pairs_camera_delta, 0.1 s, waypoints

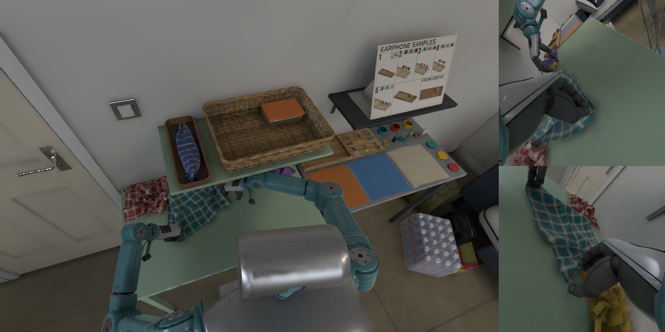R -82 145 1171, -8 57 82, -95 -28 10, 42, tips 15 18 125, 21 75 125, 4 76 125. L -312 312 1054, -3 57 82, -85 41 -32, 0, tips 14 -43 123, 17 -56 125, 4 -52 124. Base. Camera 1095, 6 -58 -81

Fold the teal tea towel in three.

R: position x=-3 y=+1 z=-1 rotation rx=-0.1 ry=-2.9 rz=-4.1 grip=+1 thumb thumb_x=+0 thumb_y=+0 thumb_z=+0 index index_x=+0 index_y=+0 index_z=+0 middle middle_x=+0 middle_y=+0 middle_z=+0 | L: position x=+0 y=+0 z=+0 rotation rx=+0.0 ry=-0.3 rz=-0.2 thumb thumb_x=+4 thumb_y=-23 thumb_z=-11 index index_x=+3 index_y=+18 index_z=-8 middle middle_x=+1 middle_y=+6 middle_z=-3 | base forward=+0 left=+0 turn_left=+0.0
